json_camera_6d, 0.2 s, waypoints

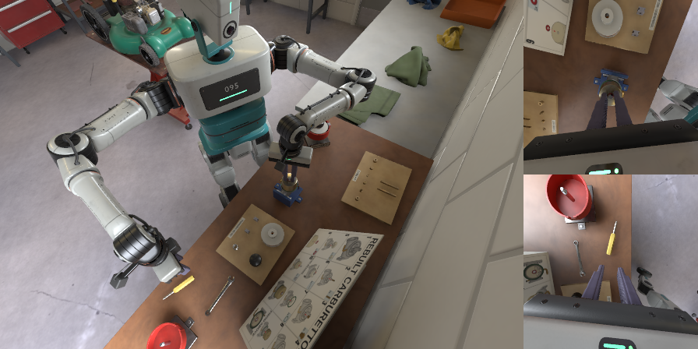R -240 270 702, 7 50 86, -65 -63 42, 32. L 99 11 845, 8 51 86, -96 -19 20, 16. Base. Camera 864, -7 -51 -86
{"right": {"position": [-0.240, 0.270, 0.702], "rotation": [-0.753, 0.594, -0.283, -0.654, -0.627, 0.424], "gripper": 0.032}, "left": {"position": [0.099, 0.011, 0.845], "rotation": [-0.266, 0.840, -0.473, -0.961, -0.190, 0.203], "gripper": 0.016}, "base": [0.000, 0.000, 0.000]}

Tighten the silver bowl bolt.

{"right": {"position": [-0.239, 0.270, 0.702], "rotation": [-0.753, 0.594, -0.283, -0.654, -0.626, 0.424], "gripper": 0.032}, "left": {"position": [0.099, 0.011, 0.845], "rotation": [0.191, 0.840, -0.508, -0.979, 0.202, -0.034], "gripper": 0.016}, "base": [0.000, 0.000, 0.000]}
